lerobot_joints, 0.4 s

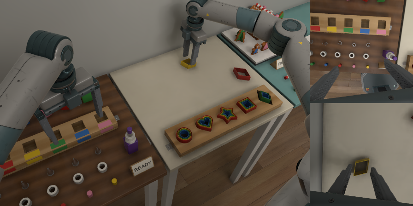R joints 96 42 -99 61 -83 87 -57, 743 -420 47, 0 1 -100, -97 23 0, 52. L joints 115 36 -92 95 112 -100 61, 594 195 253, 0 0 -100, 0 -100 0, 128. Torso joints 571. Base. Camera 147 314 865, 47 -42 -78, -65 -76 2
{"right_j1.pos": 96.3, "right_j2.pos": 41.7, "right_j3.pos": -99.3, "right_j4.pos": 61.4, "right_j5.pos": -83.2, "right_j6.pos": 87.5, "right_j7.pos": -57.2, "right_grip.pos": 41, "left_j1.pos": 115.4, "left_j2.pos": 36.3, "left_j3.pos": -92.4, "left_j4.pos": 95.3, "left_j5.pos": 111.6, "left_j6.pos": -100.5, "left_j7.pos": 60.6, "left_grip.pos": 100, "t1.pos": 571.1, "forward.pos": 0.0, "left.pos": 0.0, "turn_left.pos": 0.0}

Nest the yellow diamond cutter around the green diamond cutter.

{"right_j1.pos": 95.6, "right_j2.pos": 41.7, "right_j3.pos": -99.6, "right_j4.pos": 61.6, "right_j5.pos": -83.7, "right_j6.pos": 86.7, "right_j7.pos": -57.1, "right_grip.pos": 41, "left_j1.pos": 115.3, "left_j2.pos": 36.3, "left_j3.pos": -92.4, "left_j4.pos": 95.2, "left_j5.pos": 111.6, "left_j6.pos": -100.5, "left_j7.pos": 60.5, "left_grip.pos": 100, "t1.pos": 571.0, "forward.pos": 0.0, "left.pos": 0.0, "turn_left.pos": 0.0}
